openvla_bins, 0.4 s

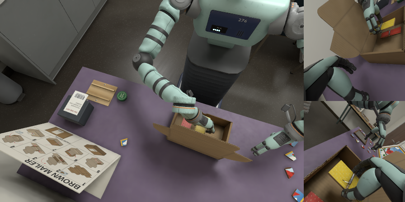R 212 109 757, 5 40 91, 90 37 -21, 41, tips 13 11 104, 18 65 105, 3 65 105. L 420 173 688, -2 45 89, 84 -48 25, 59, tips 12 -3 104, 18 -75 105, 4 -75 105. Base. Camera 850, -6 -41 -91

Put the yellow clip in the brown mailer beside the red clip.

135 153 180 128 127 125 84 128 128 128 128 128 128 128 128 128 128 128 128 128 128 128 186 128 128 128 128 128 128 128 128 128 128 128 128
